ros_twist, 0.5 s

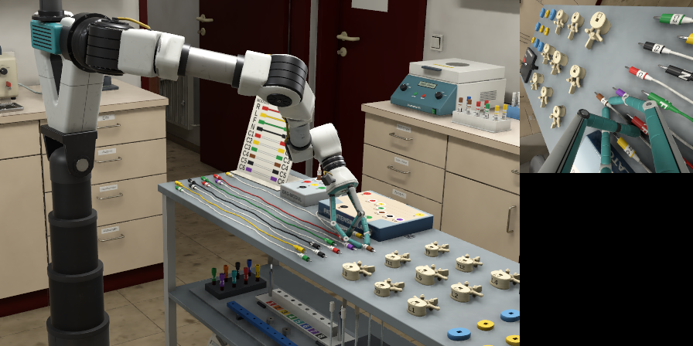R 564 -489 14, -6 -62 -78, 8 78 -62, 39, tips 0 53 154, 11 5 199, -11 5 199. Base. Camera -838 -1829 763, 60 75 -28, 79 -62 2

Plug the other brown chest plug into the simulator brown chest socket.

twist: {linear: {x: 0.000, y: 0.000, z: -0.001}, angular: {x: 0.00, y: 0.00, z: 0.00}}
gripper: {position: 0.018}
thumb: {thumb_x: 0.000, thumb_y: 0.000, thumb_z: 0.000}
index: {index_x: -0.029, index_y: -0.013, index_z: -0.009}
middle: {middle_x: 0.030, middle_y: -0.012, middle_z: -0.010}
cmd_vel: {linear: {x: 0.000, y: 0.000}, angular: {z: 0.000}}
